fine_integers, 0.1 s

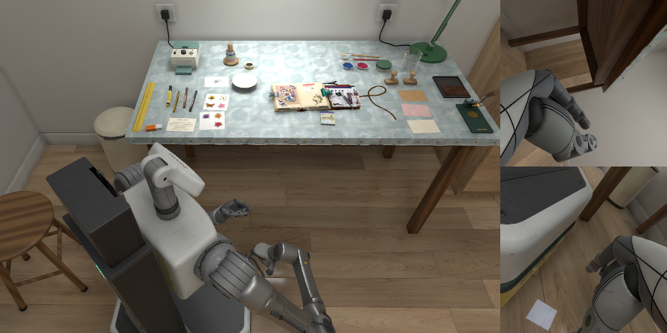R 351 -82 202, 0 0 -100, -8 100 0, 71, tips 9 -9 133, 16 110 135, 6 47 81, -11 43 72. L 358 4 503, 18 -89 42, -98 -15 10, 2, tips 16 -37 134, 17 -64 136, 7 -47 80, -11 -44 71. Camera -190 -584 1666, 46 48 -75, 71 -70 0
35060,-8213,20204,-1211,31392,15,7149,888,-924,13307,1613,10966,13504,642,4723,8075,-1085,4337,7152,35794,420,50319,10183,-7423,14643,214,1632,-3715,13443,1677,-6441,13591,708,-4659,7974,-1081,-4396,7089

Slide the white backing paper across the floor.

35082,-8069,19488,-1213,31392,3,6283,990,-211,13361,1613,10561,13556,641,4723,8066,-1087,4338,7143,35762,423,50315,10184,-7425,14644,248,1621,-3703,13458,1658,-6406,13583,705,-4660,7985,-1082,-4396,7073
